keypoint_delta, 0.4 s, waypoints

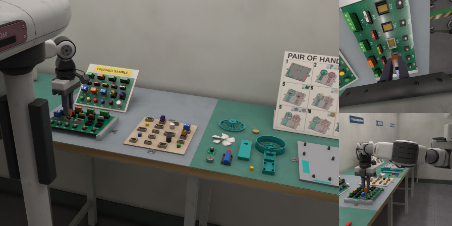R -333 561 1223, 0 100 0, -28 0 -96, 15. Camera 1427, 2 41 91, 100 -5 0

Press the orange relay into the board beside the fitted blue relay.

R499504501496500485504500513
